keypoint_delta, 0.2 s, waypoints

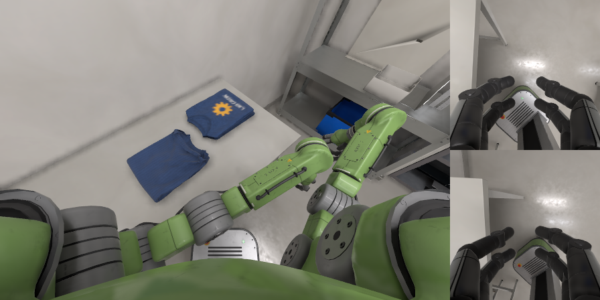R 447 602 366, -9 98 16, 72 17 -68, 29, tips 18 -23 146, 18 23 146, -18 23 147, -18 -23 147. L 282 604 239, 21 97 13, 71 -6 -71, 30, tips 19 23 146, 18 -23 147, -18 -22 146, -18 23 146. Base. Head 0 58. Camera 723, 0 85 53, 100 0 0

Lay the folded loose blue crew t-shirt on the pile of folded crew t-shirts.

R487499503495499509509502489t500492500i500508500m500508500r500492500 L487498506505500486492500507t500508500i500492500m500491500r500509500 B500500500 E500500
